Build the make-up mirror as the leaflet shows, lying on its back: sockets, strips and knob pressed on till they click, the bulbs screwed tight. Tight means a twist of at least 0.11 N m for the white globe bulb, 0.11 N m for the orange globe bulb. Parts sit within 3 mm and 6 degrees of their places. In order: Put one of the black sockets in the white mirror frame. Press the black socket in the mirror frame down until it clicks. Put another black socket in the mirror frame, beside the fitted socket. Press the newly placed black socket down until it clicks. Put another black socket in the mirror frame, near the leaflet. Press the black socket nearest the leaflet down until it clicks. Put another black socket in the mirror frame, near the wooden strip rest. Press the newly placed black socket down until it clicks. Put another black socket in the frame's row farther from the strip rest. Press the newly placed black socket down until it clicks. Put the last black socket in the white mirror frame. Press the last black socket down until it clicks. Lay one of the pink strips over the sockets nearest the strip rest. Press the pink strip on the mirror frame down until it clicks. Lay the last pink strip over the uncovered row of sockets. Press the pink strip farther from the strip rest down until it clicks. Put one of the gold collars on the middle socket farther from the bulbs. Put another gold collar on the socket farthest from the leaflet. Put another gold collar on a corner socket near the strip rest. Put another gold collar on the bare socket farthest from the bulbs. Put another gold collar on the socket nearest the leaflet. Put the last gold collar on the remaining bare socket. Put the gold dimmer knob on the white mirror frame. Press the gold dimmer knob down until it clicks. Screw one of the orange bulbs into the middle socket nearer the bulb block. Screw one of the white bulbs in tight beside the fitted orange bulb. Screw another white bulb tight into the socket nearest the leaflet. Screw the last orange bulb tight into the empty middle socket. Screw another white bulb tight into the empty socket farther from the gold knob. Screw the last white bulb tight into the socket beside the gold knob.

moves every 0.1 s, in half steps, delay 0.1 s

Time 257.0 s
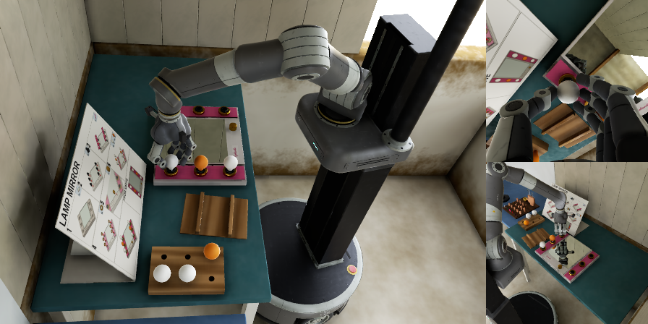C547 R469746475500600500577500563039t500471676i530525677m500533679r470524677e545622442

R500502502500612500500t500502499e506560448
R500502502500614500500i500502500m500495499r500502500
R500502502500612500500t500501500i500501500m500497499r500501500
R502502502500612498500i500499500m500499500r500499500
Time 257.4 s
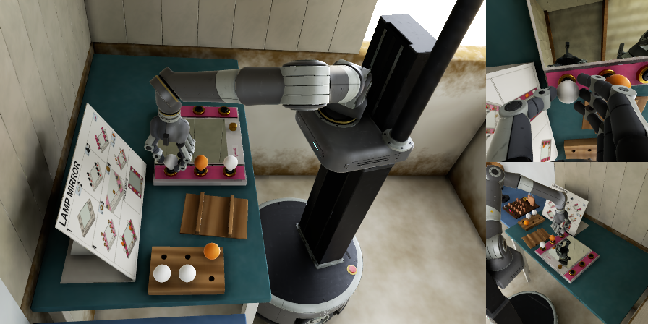C547 R469746476500600500598500481040t500470676i530526677m500533678r470526677e547635431

R502502502500590498500t500499500i500501500m500502500r500501500
R500502502500544500500t500498500i500502500m500503500r500502500
R500502504t500496500i500504500m500504500r500504500
R500502504500500500500t500495500i500506500m500504500r500507500
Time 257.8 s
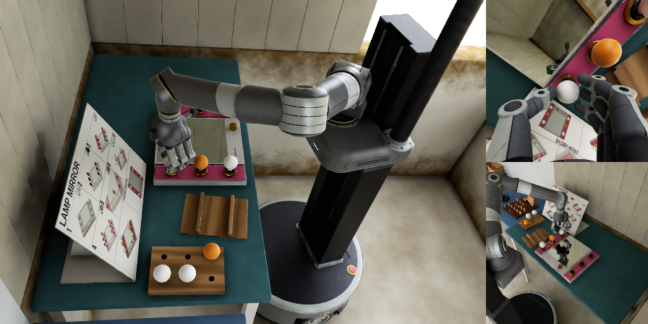C547 R469746476500600500568500427043t500468676i530527677m500534679r470527677e548645425

Rm500501500
Ri500504501m500498500
R500500500500478500500
R500500498500432500500r500501501
